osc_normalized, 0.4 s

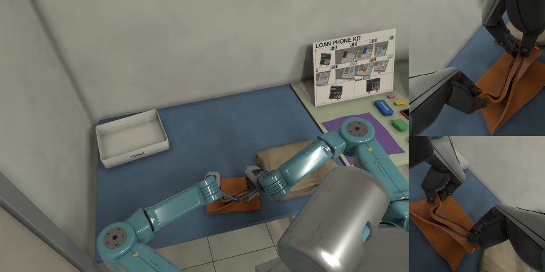R 479 -13 882, 5 0 -100, 99 -9 5, 0, tips 16 35 125, 22 50 126, 3 47 124. L 517 114 858, 0 0 -100, -94 34 0, 1, tips 16 -33 125, 21 -50 126, 6 -50 125. Base. Camera 4 278 1781, 64 -18 -75, -33 -94 -6

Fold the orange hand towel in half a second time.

[-0.006, -0.004, -0.109, -0.011, -0.029, -0.003, 1.00, 0.000, 0.000, 0.000, 0.000, 0.000, 0.000, 0.000, 0.000, 0.000, 0.000, 0.000, 0.000, 0.000, 0.000, 0.000, 1.00, 0.000, 0.000, 0.000, 0.000, 0.000, 0.000, 0.000, 0.000, 0.000, 0.000, 0.000, 0.000]
